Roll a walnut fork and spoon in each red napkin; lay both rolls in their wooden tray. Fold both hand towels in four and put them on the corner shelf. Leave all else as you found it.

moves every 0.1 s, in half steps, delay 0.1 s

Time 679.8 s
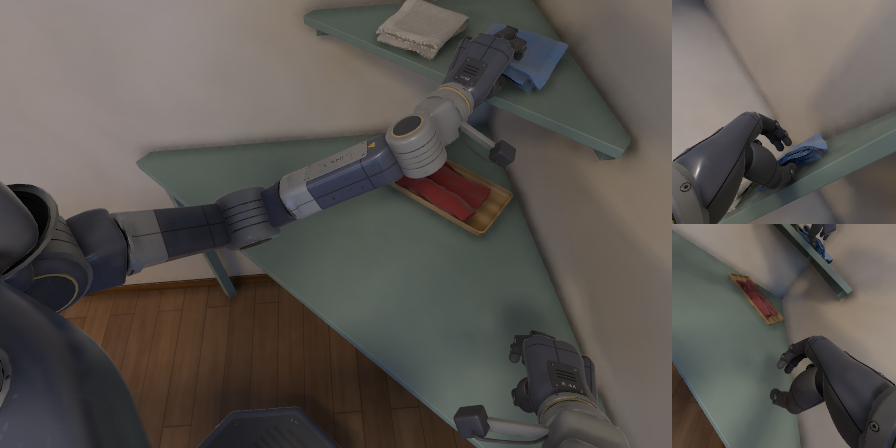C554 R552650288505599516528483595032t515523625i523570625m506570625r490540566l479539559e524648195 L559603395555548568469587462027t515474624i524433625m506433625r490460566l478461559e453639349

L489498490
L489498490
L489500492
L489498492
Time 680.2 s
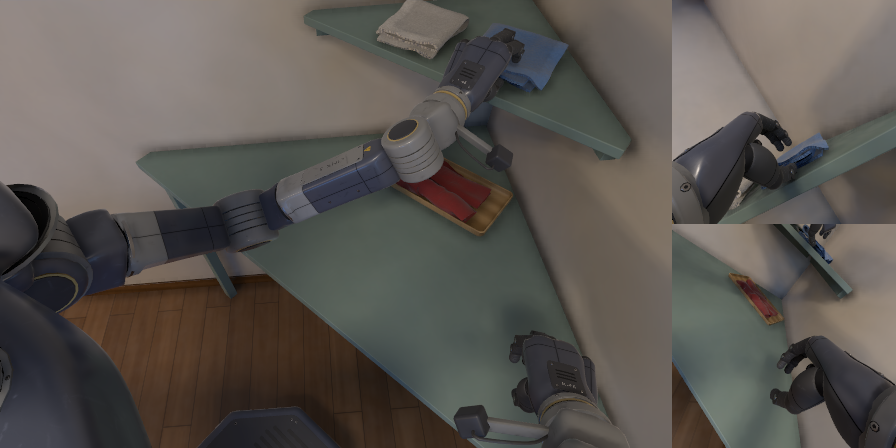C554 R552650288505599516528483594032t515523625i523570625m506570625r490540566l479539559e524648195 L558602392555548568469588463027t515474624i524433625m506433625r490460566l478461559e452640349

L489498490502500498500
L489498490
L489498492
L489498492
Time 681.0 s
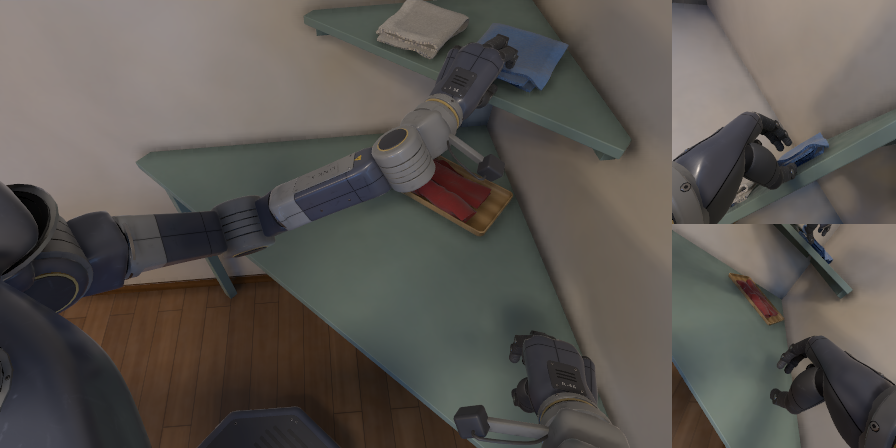C554 R552650288505599516528483595032t515523625i523570625m506570625r490540566l479539559e524648195 L554602389556547568470588463027t515474624i524433625m506433625r490460566l478461559e450643348

L489498490
L489498492
L489498492
L489498492
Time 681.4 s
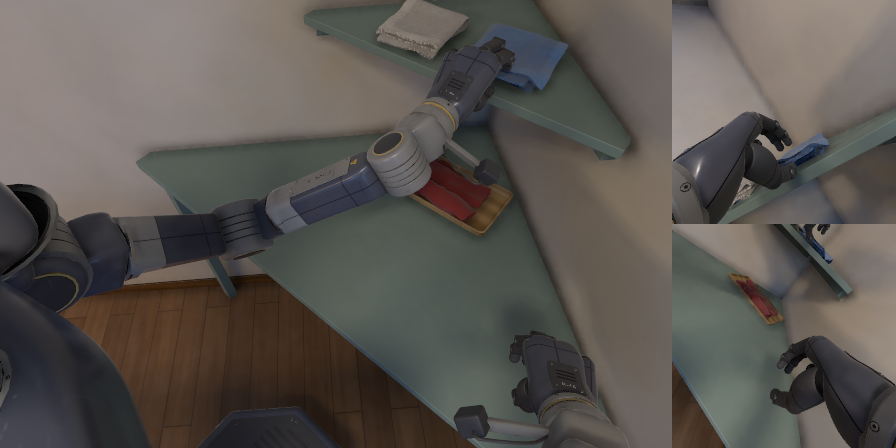C554 R552650288505599516528483594032t515523625i523570625m506570625r490540566l479539559e524648195 L553602387556547568470588463027t515474624i524433625m506433625r490460566l478461559e449644348

L489498492
L487496492
L487498492
L489498492e495500505
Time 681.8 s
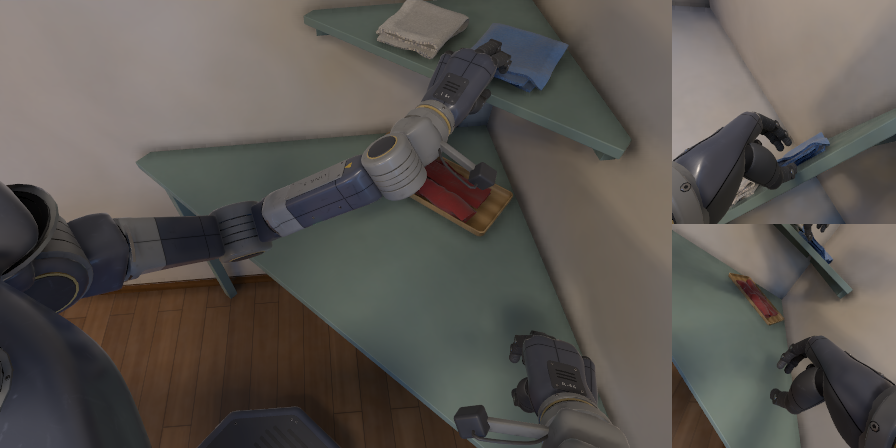C554 R552650288505599516528483595032t515523625i523570625m506570625r490540566l479539559e524648195 L551602385556547568470588463027t515474624i524433625m506433625r490460566l478461559e449645347

L489498492
L489498492
L489498490
L489496490
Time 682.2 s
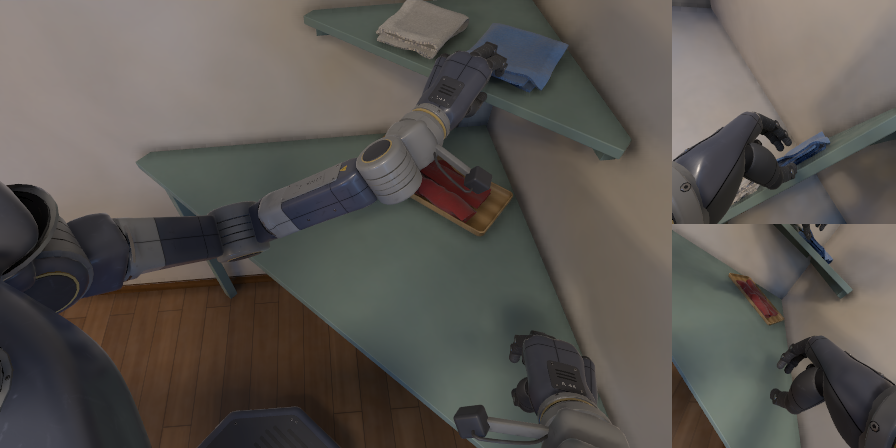C554 R552650288505599516528483595032t515523625i523570625m506570625r490540566l479539559e524648195 L549602383556547568470588463027t515474624i524433625m506433625r490460566l478461559e448646348

L489498492
L489498492
L489498492
L489498492
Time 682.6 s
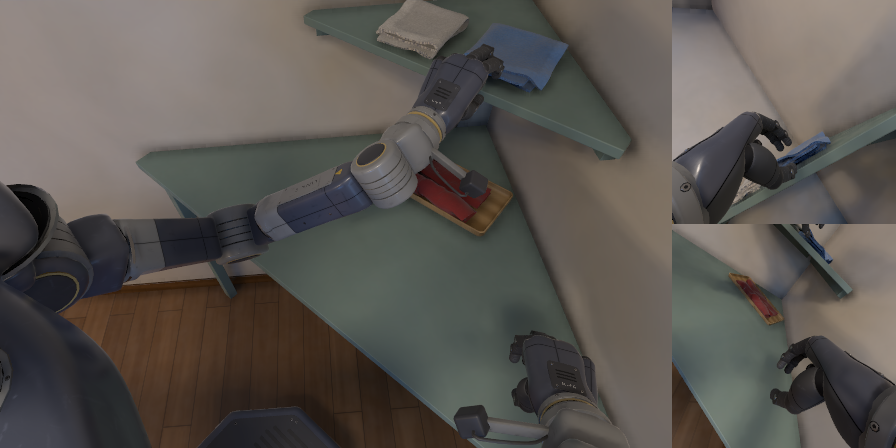C554 R552650288505599516528483595032t515523625i523570625m506570625r490540566l479539559e524648195 L547602381556547568470588463027t515474624i524433625m506433625r490460566l478461559e447647347

L487498492
L487498492
L489498492
L489496492
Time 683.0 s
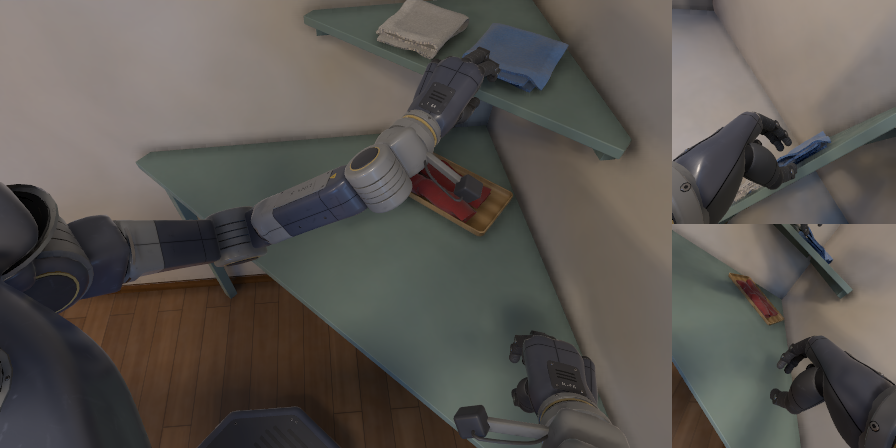C554 R552650288505599516528483595032t515523625i523570625m506570625r490540566l479539559e524648195 L545602380556547568470588463027t515474624i524433625m506433625r490460566l478461559e446648347

L489496492
L491498494
hold
hold
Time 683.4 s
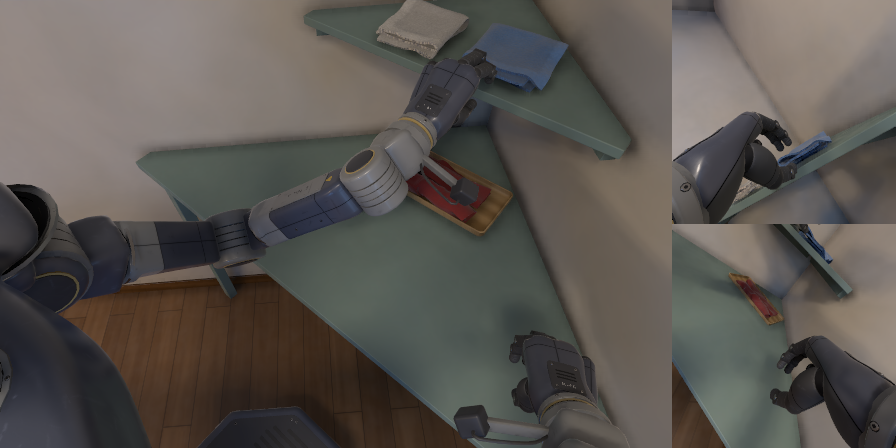C554 R552650288505599516528483595032t515523625i523570625m506570625r490540566l479539559e524648195 L544601378556547568470588463027t515474624i524433625m506433625r490460566l478461559e446648346

L494498499t500501500i500499500m500498500
Rt500491500i500509500m500509500 L486500498500502502500t500509500i500490500m500490500
Rt500483500i500517500m500517500 L474500498498502502500t500518500i500482500m500482500
Rt500476500i500524500m500524500 L464502498496502501500t500524500i500475500m500476500
Rt500474499i500526500m500526500 L458502497495504503500t500527500i500474500m500474500
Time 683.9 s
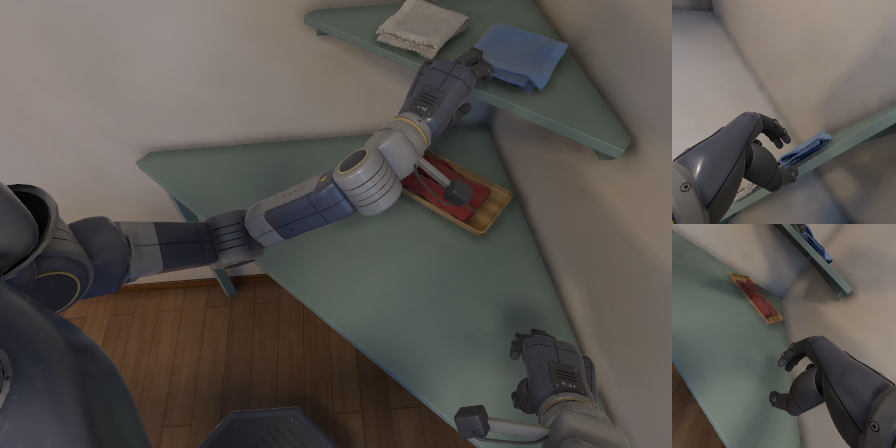C554 R552650288505599516528483594040t515520625i523574625m506575626r490540566l479539559e524648195 L542601378556548568469588463036t515478624i524428625m506427625r490460566l478461559e444650347

Rt500479498i500520499m500520500 L452504495495504505500t500522499i500479499m500478500
Rm500512499 L448504496495504505500t500514498
L446504496495506505500i500495499
L442504495495506505500
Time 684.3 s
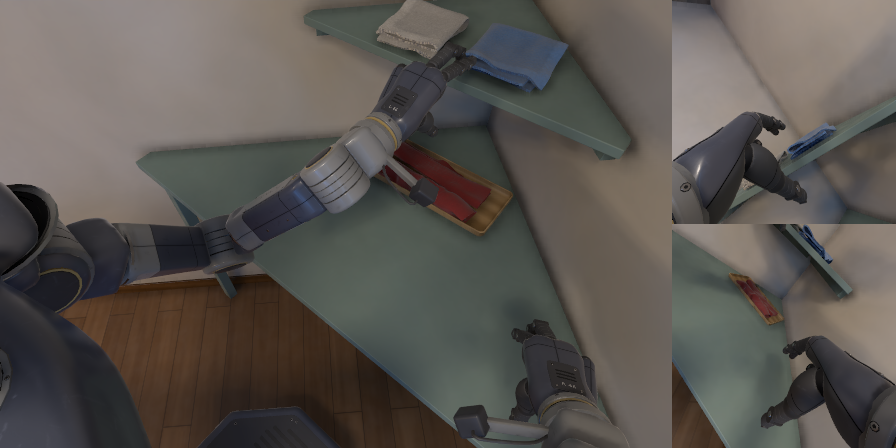C554 R552650288505599516528483595096t515491624i524604625m506604626r490540566l479539559e524648195 L533603377556552564465585461096t515509624i524397625m506397626r490460566l478461559e439654347

L440504495495506505500
L438504496495506505500e465514505
L438506496493504505500e465512505
L438506494493504505500
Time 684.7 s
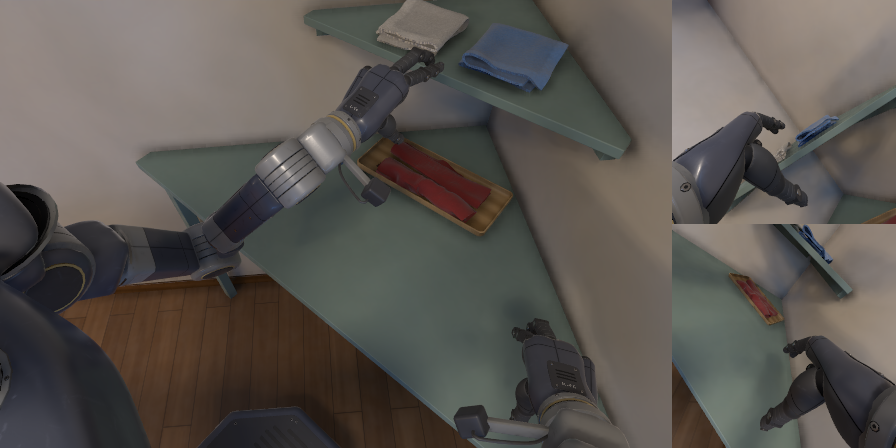C554 R552650288505599516528483594096t515488623i524605624m506606625r490540566l479539559e524648195 L519604376557557559460582460096t515512623i524395625m506394626r490460566l478461559e431657347

L438504494495506505500
L440504495495506505500
L444504495493504505500
L448504496493504505500
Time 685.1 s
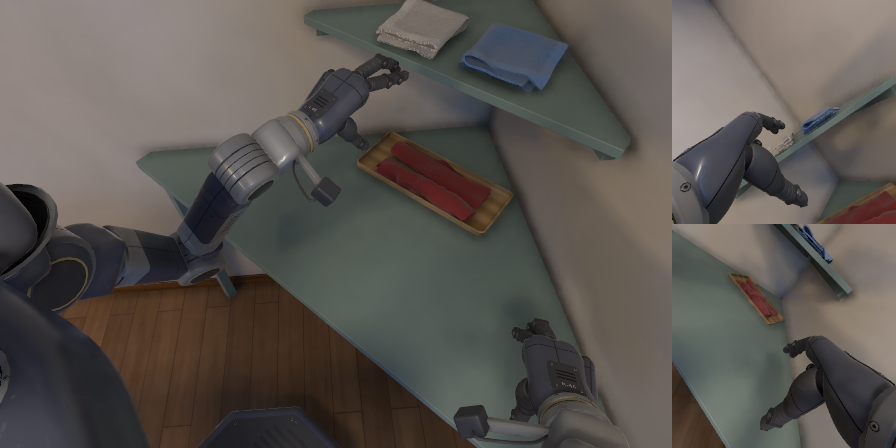C554 R552650288505599516528483594096t515488623i524605624m506606625r490540566l479539559e524648195 L507605374557561554455579458096t515512623i524395625m506394626r490460566l478461559e424661346

L454504497495504505500
L458504497497504506500
L464504498497504504500
L470502497498502502500
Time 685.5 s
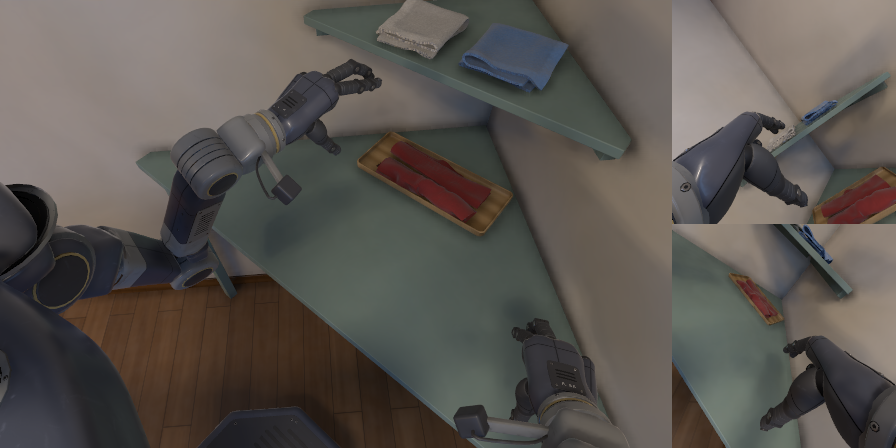C554 R552650288505599516528483595096t515488623i524605624m506606625r490540566l479539559e524648195 L497607373556566550451575457096t515512623i524395625m506394626r490460566l478461559e419662346

L482500497498502502500
hold
hold
hold
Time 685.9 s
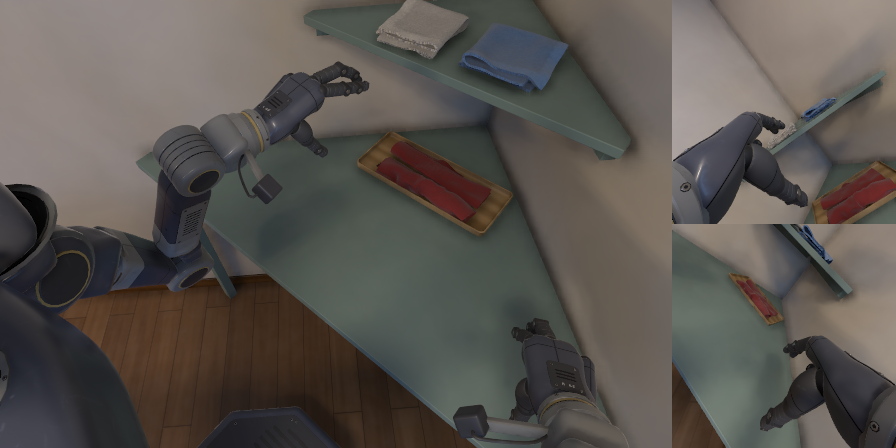C554 R552650288505599516528483595096t515488623i524605624m506606625r490540566l479539559e524648195 L493607373556567548449574457096t515512623i524395625m506394626r490460566l478461559e417663345

hold
hold
R496500499
hold
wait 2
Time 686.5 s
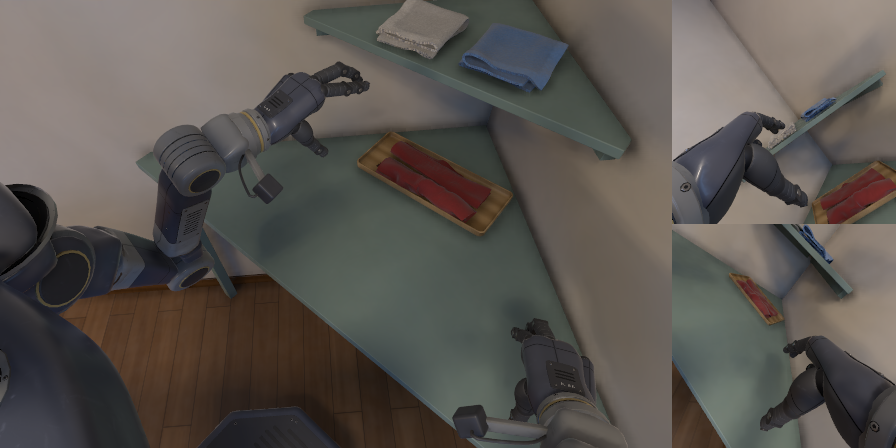C554 R552650288505599516528483595096t515488623i524605624m506606625r490540566l479539559e524648195 L493607373556567548449574456096t515512623i524395625m506394626r490460566l478461559e417662346

hold
hold
hold
hold
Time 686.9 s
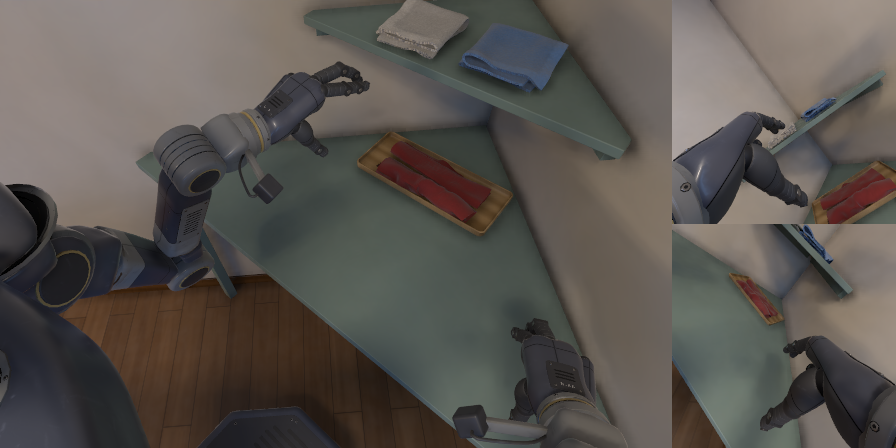C554 R552650288505599516528483595096t515488623i524605624m506606625r490540566l479539559e524648195 L493607373556567548449574456096t515512623i524395625m506394626r490460566l478461559e417662346

hold
hold
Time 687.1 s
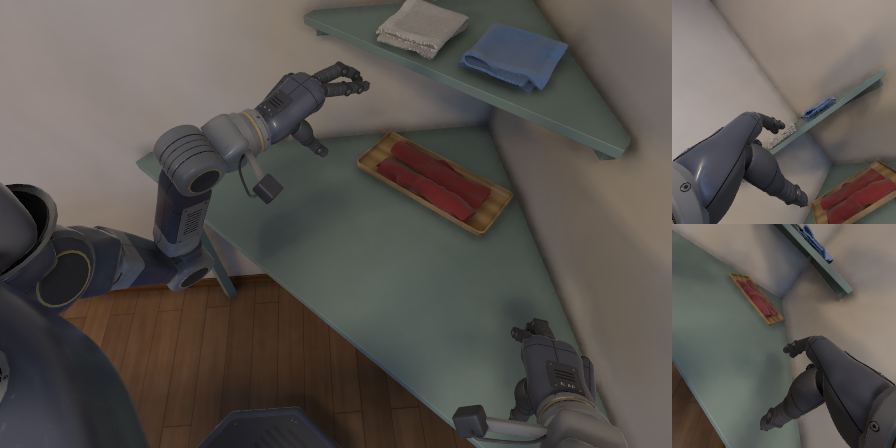C554 R552650288505599516528483595096t515488623i524605624m506606625r490540566l479539559e524648195 L493607373556567548449574456096t515512623i524395625m506394626r490460566l478461559e417662346

hold
hold
hold
hold
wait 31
done
